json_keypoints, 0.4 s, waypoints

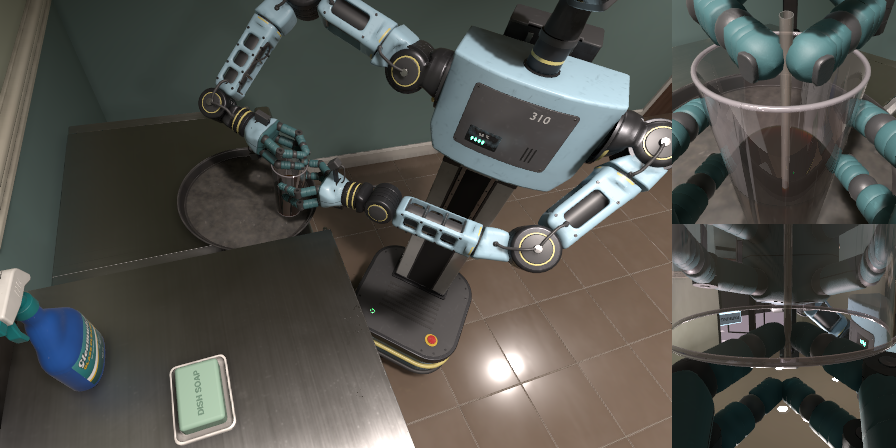R 294 -375 195, 3 98 -18, -100 3 -1, 0, tips 18 -5 131, 19 10 131, -19 5 131, -19 -7 131. L 293 -391 115, 2 -98 -21, -100 -2 -1, 71, tips 19 41 131, 19 -45 131, -19 -41 131, -19 38 131. Camera 850 -74 785, -58 -21 -79, -45 89 10
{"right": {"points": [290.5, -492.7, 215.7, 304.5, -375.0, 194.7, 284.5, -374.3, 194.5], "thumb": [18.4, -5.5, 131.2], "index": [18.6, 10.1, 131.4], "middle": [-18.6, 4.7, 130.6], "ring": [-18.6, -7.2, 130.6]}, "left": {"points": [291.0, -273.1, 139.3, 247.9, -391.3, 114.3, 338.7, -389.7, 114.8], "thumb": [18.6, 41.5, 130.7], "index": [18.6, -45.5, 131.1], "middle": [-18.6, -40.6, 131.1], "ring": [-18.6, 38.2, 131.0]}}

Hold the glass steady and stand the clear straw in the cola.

{"right": {"points": [290.6, -492.9, 215.4, 306.7, -375.3, 194.3, 282.2, -374.5, 194.4], "thumb": [18.3, -9.0, 131.6], "index": [18.6, 14.1, 131.4], "middle": [-18.6, 8.2, 130.9], "ring": [-18.6, -10.4, 130.6]}, "left": {"points": [290.8, -272.7, 138.1, 256.2, -391.1, 112.8, 332.4, -388.7, 112.6], "thumb": [18.6, 22.5, 128.2], "index": [18.6, -14.0, 127.1], "middle": [-18.6, -9.2, 124.2], "ring": [-18.6, 8.1, 124.2]}}
